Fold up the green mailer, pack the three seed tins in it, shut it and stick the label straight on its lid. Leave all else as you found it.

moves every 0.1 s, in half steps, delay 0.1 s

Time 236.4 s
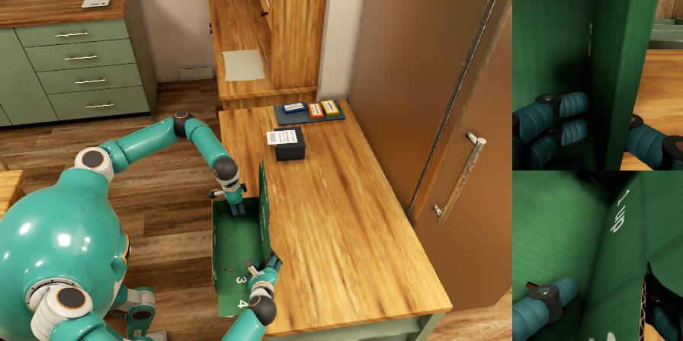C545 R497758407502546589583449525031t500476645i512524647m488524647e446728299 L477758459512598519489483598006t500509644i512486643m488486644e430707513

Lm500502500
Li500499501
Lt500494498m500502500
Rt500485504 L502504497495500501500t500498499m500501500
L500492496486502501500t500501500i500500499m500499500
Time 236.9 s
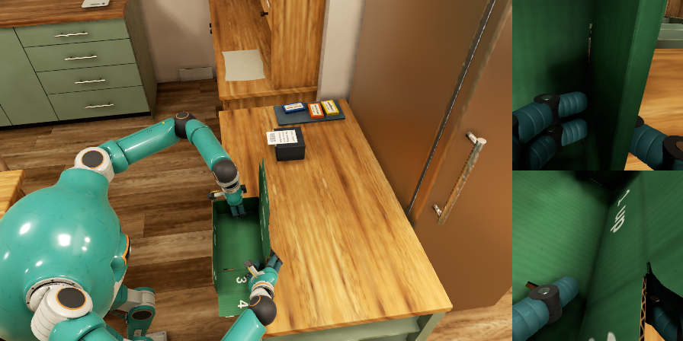C545 R497758407502546589583449525031t500476644i512524646m488524647e446728299 L477758459512597520488482598007t500509644i512484644m488486644e431707512

L495462501470504503500t500502500i500498500m500498500
L488430509455504506500t500501499i500497499m500497499
L482426519447502511500t500502499i500496500m500497499
L478444524450502514500t500517499i500485501m500486500
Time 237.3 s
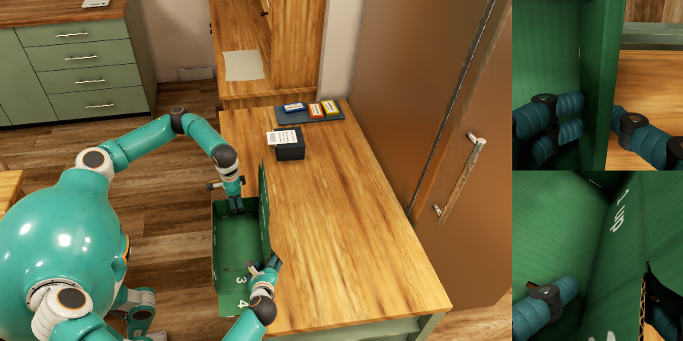C545 R497758407501546589583450525031t500476645i512524646m488524647e446728299 L476750459511599499491502600014t500513645i512482644m488482645e425706519

L485468537467502513500t500522500i500478502m500479501
Ri500498500 L491488546484502507500m500484502
Rt500486503 L497508533t500508500i500491501m500495501e475494518
Rt500486502 L500520512i500499501m500502501
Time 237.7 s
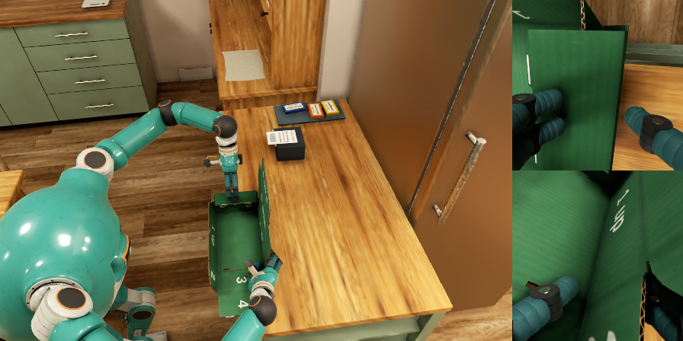C545 R497758407501546589583450525031t500476645i512524646m488524647e446728299 L472741466503596473491527596051t500532645i512463646m488465646e415705528

L502528501i500503501
L501534503i500505501m500504501
L500534504
Rt500485503 L500532504i500509500m500508500
